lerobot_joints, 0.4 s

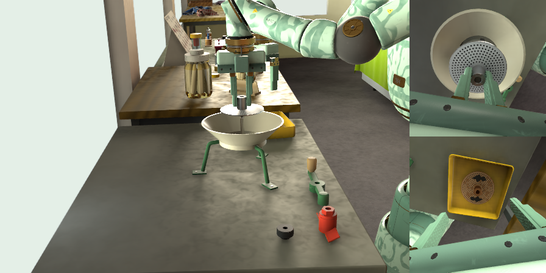R joints 24 32 -10 110 143 165 100, 422 -326 154, 0 0 -100, 42 -91 0, 110. L joints 64 -6 -52 61 88 -131 2, 529 -20 185, 0 0 -100, -100 9 0, 22. Torso joints 353. Base. Camera 697 1124 494, -6 -94 -32, -100 8 -5
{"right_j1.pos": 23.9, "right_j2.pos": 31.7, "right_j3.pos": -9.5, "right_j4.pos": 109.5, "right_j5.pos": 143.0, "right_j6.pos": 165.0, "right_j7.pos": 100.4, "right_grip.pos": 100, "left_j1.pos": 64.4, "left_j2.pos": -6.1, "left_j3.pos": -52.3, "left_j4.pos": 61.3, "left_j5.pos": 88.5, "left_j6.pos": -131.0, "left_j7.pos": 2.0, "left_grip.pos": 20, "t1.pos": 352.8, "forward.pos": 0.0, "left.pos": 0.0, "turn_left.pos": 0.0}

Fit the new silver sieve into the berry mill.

{"right_j1.pos": 23.9, "right_j2.pos": 31.6, "right_j3.pos": -9.5, "right_j4.pos": 109.5, "right_j5.pos": 143.0, "right_j6.pos": 165.0, "right_j7.pos": 100.4, "right_grip.pos": 100, "left_j1.pos": 63.9, "left_j2.pos": -6.2, "left_j3.pos": -52.4, "left_j4.pos": 61.0, "left_j5.pos": 87.2, "left_j6.pos": -129.7, "left_j7.pos": 1.0, "left_grip.pos": 0, "t1.pos": 352.8, "forward.pos": -0.1, "left.pos": 0.1, "turn_left.pos": 0.0}
